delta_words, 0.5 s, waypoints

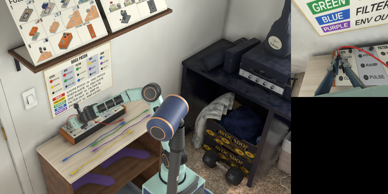R -434 1450 1542, -57 72 39, 59 2 81, 9. Base. Camera 1532, 1 62 78, 100 -1 0

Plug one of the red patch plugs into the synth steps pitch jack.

R right 2 down 14 away 1 tipnear 1 tipright 2 close 9 B500500500
